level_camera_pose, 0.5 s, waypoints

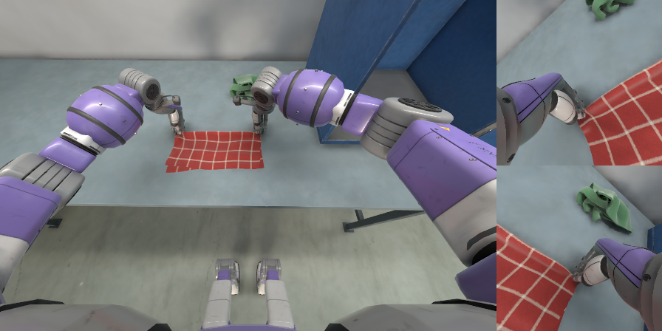R 35 498 415, 0 95 -31, 0 31 95, 0, tips 15 44 124, 22 52 126, 3 48 126, -12 48 122. L -261 498 414, 0 95 -32, 0 -32 -95, 0, tips 15 -39 124, 22 -52 126, 8 -51 125, -13 -48 122. Base. Head 0 62. Camera 1321, 0 88 47, 100 0 0
R509624354500595469500531595000t500500500i500500500m500500500r500500500 L435624354500595468500468405000t500500500i500500500m500500500r500500500 B500500500 E500500

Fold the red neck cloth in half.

R509625358500600496500504600039t500477500i499521499m501525499r500525500 L435624358500600496500496400038t501518501i499479500m496478500r501476499
